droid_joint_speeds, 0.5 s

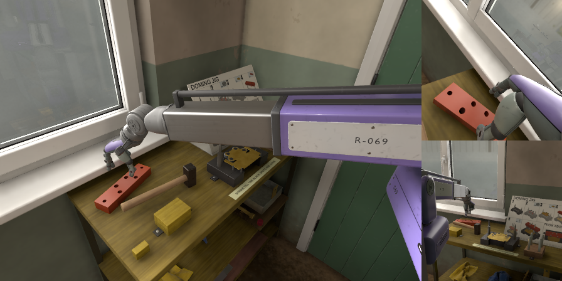R joints 7 78 234 -1 -42 0, 853 -80 848, -2 -1 -100, 99 -11 -2, 70, tips 15 5 122, 23 90 123, 7 90 123, -8 32 78, -19 32 71. Torso joints 703. Base. Camera 398 419 1367, 25 -80 -55, -95 -31 3

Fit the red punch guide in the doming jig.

[0.01, -0.13, 0.019, 0.03, 0.12, -0.02, 0.25, 0.000, 0.000, 0.000, 0.000, 0.000, 0.000, 0.000, 0.000, 0.000, 0.000, 0.000, 0.000, 0.000, 0.000, 0.000, 0.000, 0.000, 0.000, 0.000]
